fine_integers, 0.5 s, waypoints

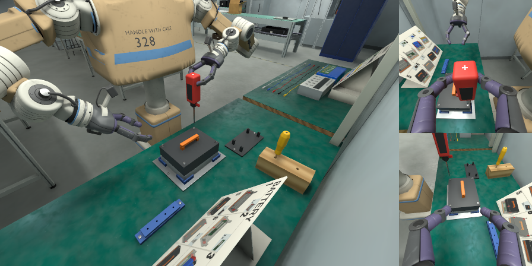R 331 -251 253, 11 76 -64, 99 -14 0, 57, tips 0 -36 146, 0 37 147. L 276 12 312, 4 -88 -46, -100 -4 -1, 35, tips 0 26 146, 0 -25 146. Base. Camera 738 -422 578, -55 55 -63, 70 71 2
33136,-25083,25264,-18378,-15981,-8538,5686,0,-3650,14634,0,3696,14658,27551,1205,31249,15890,-15389,9745,3501,0,2630,14571,0,-2531,14602,0,0,0

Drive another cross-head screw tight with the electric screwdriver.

33183,-25166,25227,-18376,-15977,-8539,5689,0,-3653,14639,0,3713,14659,27743,-7333,33507,14808,-16058,9044,2000,0,-517,13193,0,1620,12567,-2,1,-2
